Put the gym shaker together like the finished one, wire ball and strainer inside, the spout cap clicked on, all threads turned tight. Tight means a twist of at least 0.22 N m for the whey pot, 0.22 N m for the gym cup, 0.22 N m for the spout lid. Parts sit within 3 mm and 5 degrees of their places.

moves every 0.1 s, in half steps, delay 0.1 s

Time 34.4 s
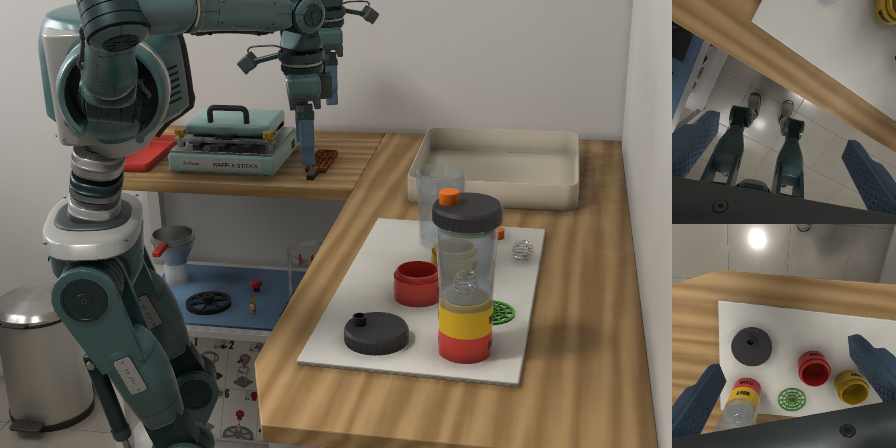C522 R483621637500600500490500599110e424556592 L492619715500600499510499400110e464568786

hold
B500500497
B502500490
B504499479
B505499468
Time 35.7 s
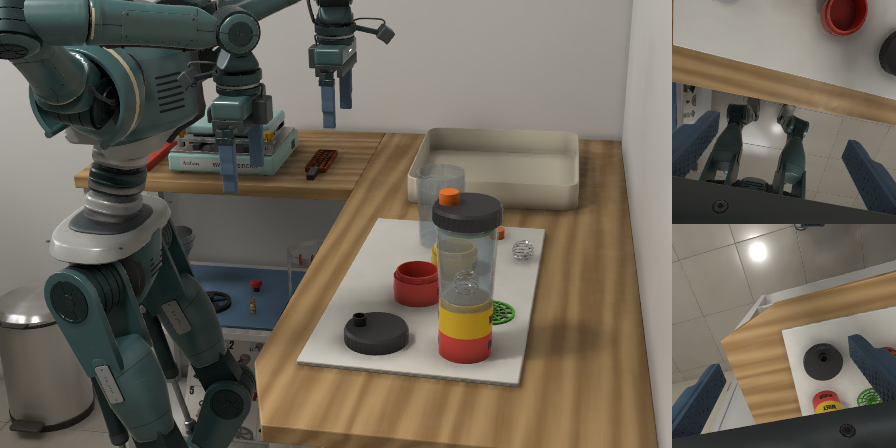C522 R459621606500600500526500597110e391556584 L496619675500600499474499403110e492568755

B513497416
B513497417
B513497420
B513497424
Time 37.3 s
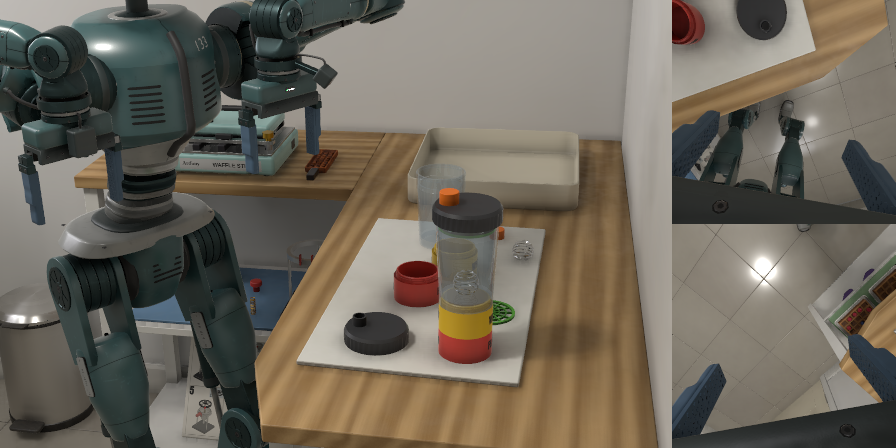C522 R407621579500600500572500569110e335556598 L475619620499600499428499431110e513568686

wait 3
R498500499500502500500
R495500497501504498500
R491500495502510496500
R486502492502514496500e483508507
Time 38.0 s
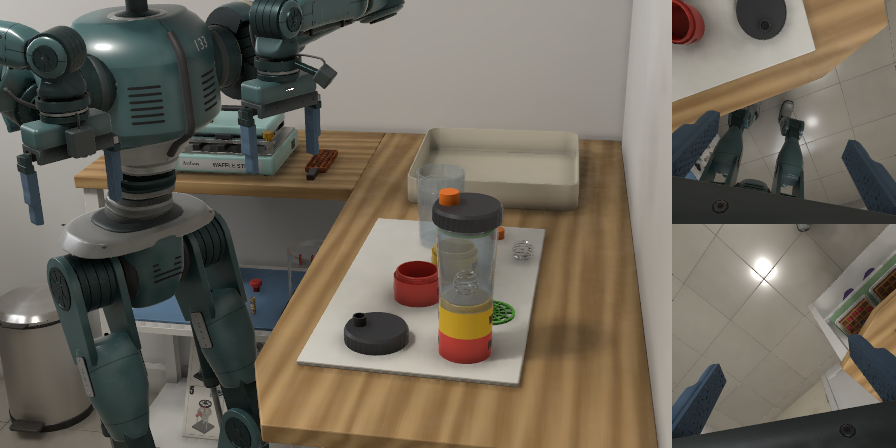C522 R407621579501600500573499568110e335556598 L475619620499600499428499431110e513568686

R482502490503518495500e479508509
R481504489504522493500e474514511
R478506490507526492500e469520511
R476508489507528490500e466524511
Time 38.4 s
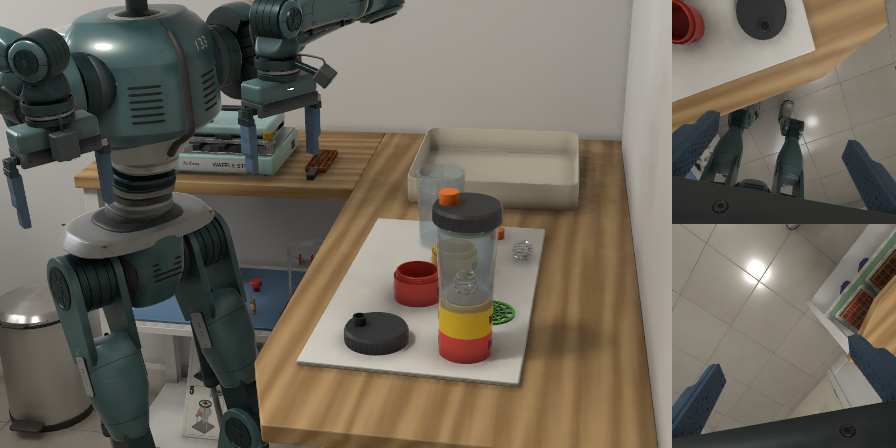C522 R404621577505600502581495559110e330559600 L475619620499600499428499431110e513568686

R475510491510530490500e464528512
R477514492511532488500e462534511
R479518493514534487500
R484522496517534486500
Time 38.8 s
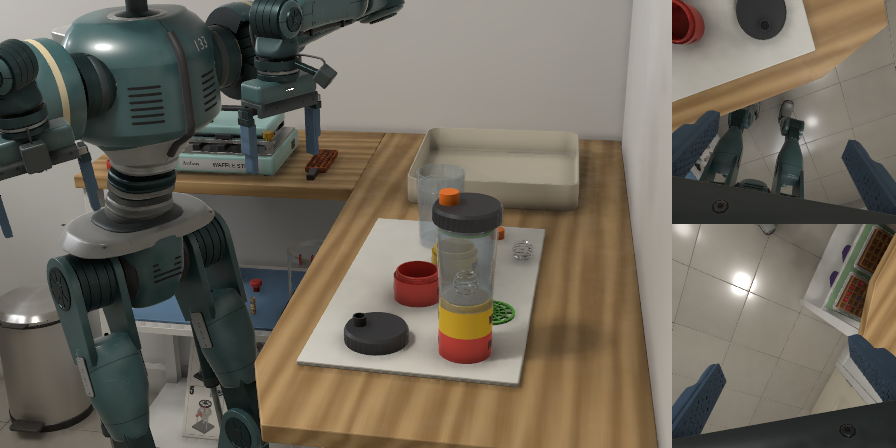C522 R399623576512599507590486542110e323565602 L475619620499600499428499431110e513568686

R488526500519534485500e470552504
R495528504521534486500e475556500
R505532507523530487500e480558496
R512532511525528488500e487560491
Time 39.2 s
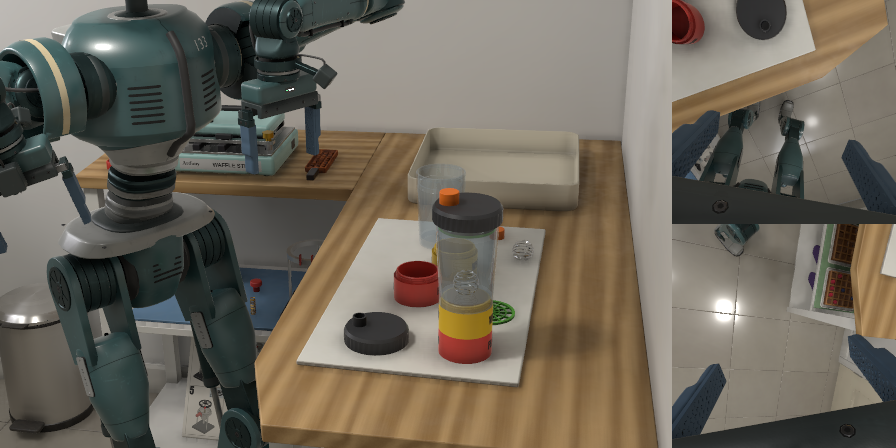C522 R396628575527595516595471513110e316575603 L475620620499600499428499431110e513568686

R521532516526526489500e491564488
R529532518528524490500e500558484
R536532522529520493500e507556479
R541528525528516495500e514552474
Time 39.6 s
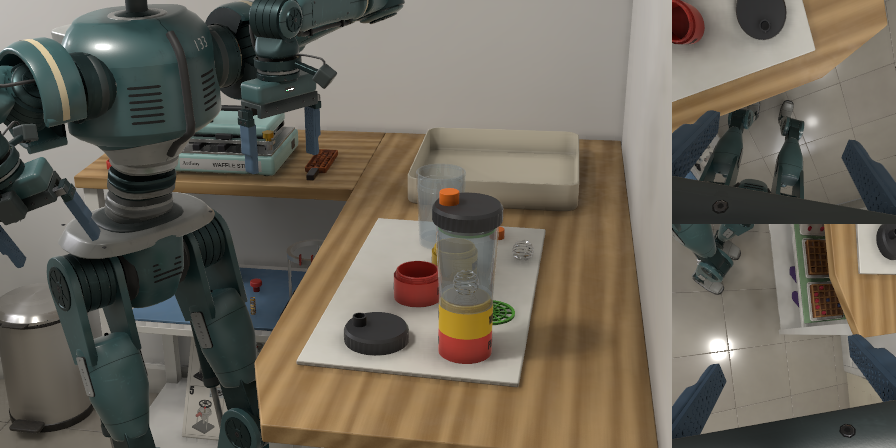C522 R400635578538588527592463489110e314587601 L475620620499600499428499431110e513568686

R546524528526512498500e520544472
R547522530525510500500e529538468
R549520531523508503500e531536469
R549516531519508506500e535526469 Le499498502
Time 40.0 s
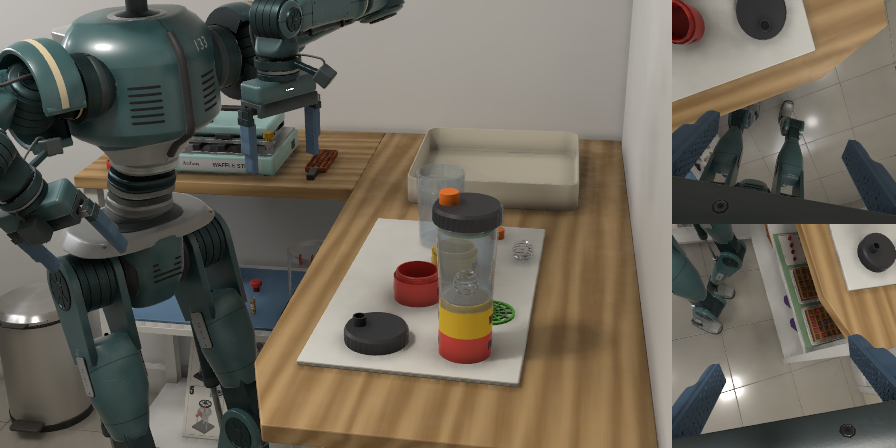C522 R410640584543581540590466473110e319597595 L475620620499600499428499431110e513568686

R545512531519506508500e536516467
R545510531517504511500e540506467 Le498498499
R541512529514502512500e541500466
R534508525508502514500e538496473
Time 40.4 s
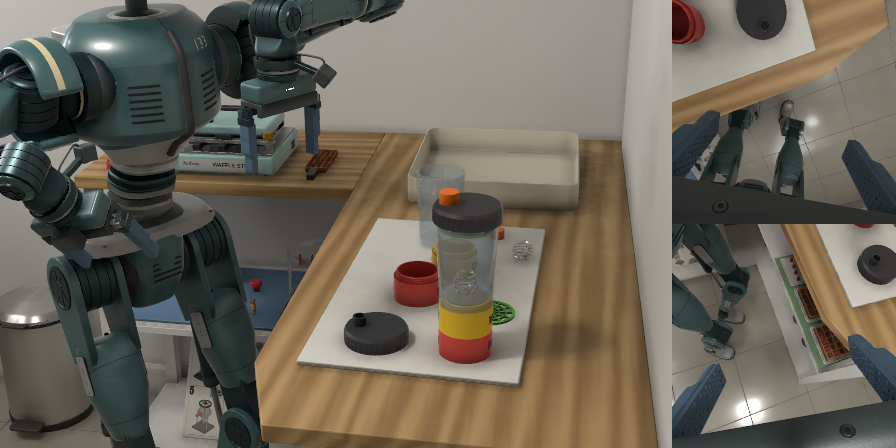C522 R419643590540578549590475465110e326601589 L475619620500600499428499431110e513568686

R526508523508502515500e536490476 Le498498499
R522506519506504515500e533486477
R518506512504504514500e530482482 Le499498502
R514504512501504514500e528480486 Le503506499
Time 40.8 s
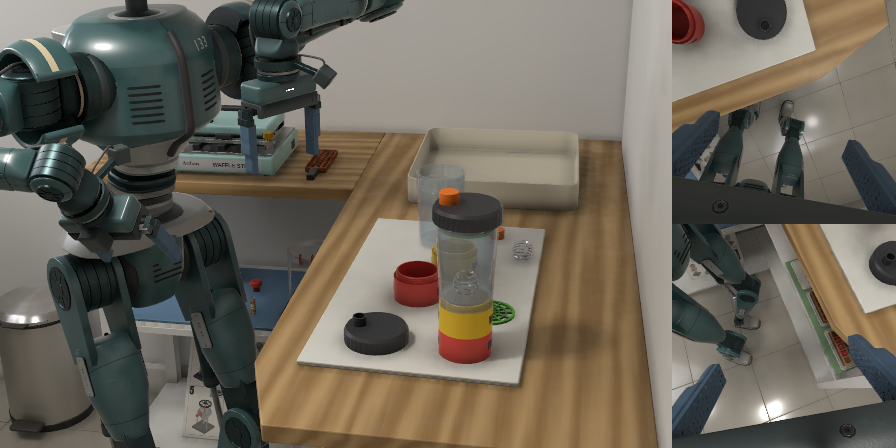C522 R425644595533579553592487463110e334599583 L475620620499600499428499431110e513567686

R511504508500502513500e525480488
R508502507499502511500e521480491
R505502503499502511500e515484492
R503502504498504508500
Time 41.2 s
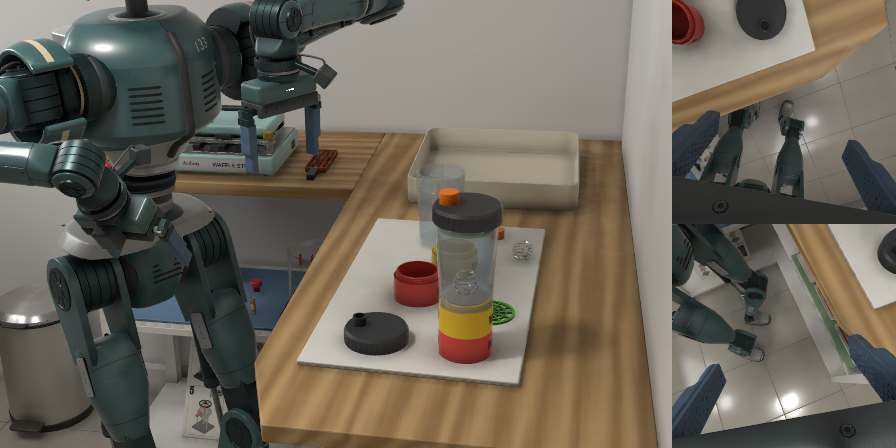C522 R428645597526581552592496461110e339595581 L475620620499600499428499431110e513568686

R504504502499502506500
R502502501
R500500500499500502500e503494499
Re502490501
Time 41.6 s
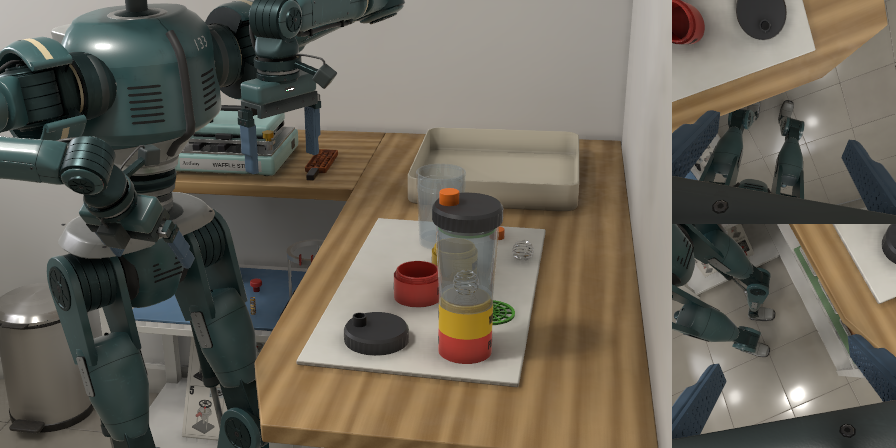C522 R428646597523583551591500459110e341594580 L475619620499600499428499431110e513568686

R500500500
hold
hold
hold
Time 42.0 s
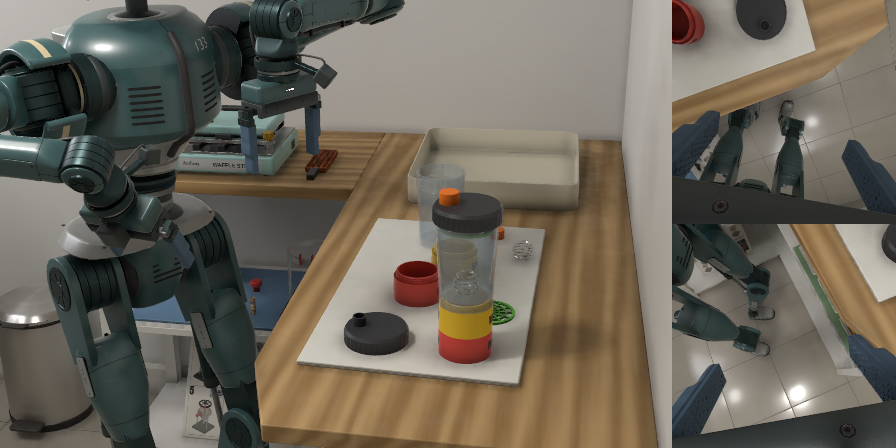C522 R428646597523583551591500459110e341593580 L475619620499600499428499431110e513568686

Re502486501
Re506474501
Re506472501
Re506474501
